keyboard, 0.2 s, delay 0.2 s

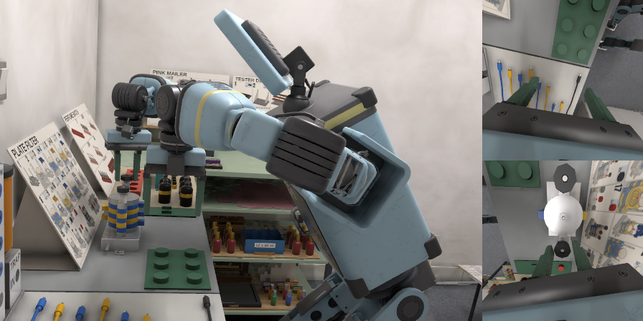R -274 324 1250, -1 100 0, -92 0 -40, 36. L -110 298 927, 0 100 0, 99 0 14, 88. Base. Camera 484, 2 20 98, 100 -9 0

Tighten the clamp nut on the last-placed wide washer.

R> q22
